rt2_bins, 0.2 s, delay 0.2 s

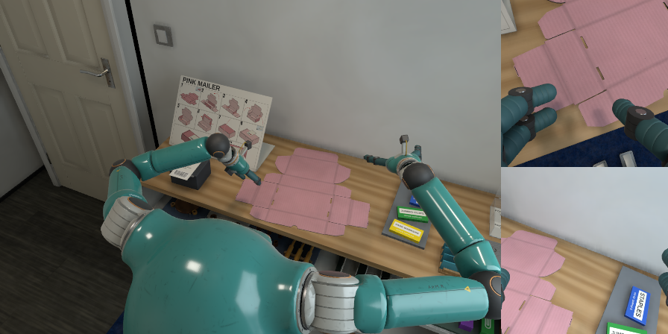R 607 -264 1123, 85 31 -43, 41 -90 15, 126, tips 0 -75 146, 12 74 147, -12 74 147. L 493 156 968, 47 -23 -85, -36 -93 5, 48, tips 0 33 146, 12 -32 147, -12 -32 147. Base. Camera -424 -283 1890, 68 33 -65, 42 -91 -1

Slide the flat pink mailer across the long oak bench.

0 132 150 113 124 153 135 0 128 128 128 128 128 128 128 128 128 144 131 120 128 128 128 159 128 128 128 128 128 128 128 128 128 128 128 128
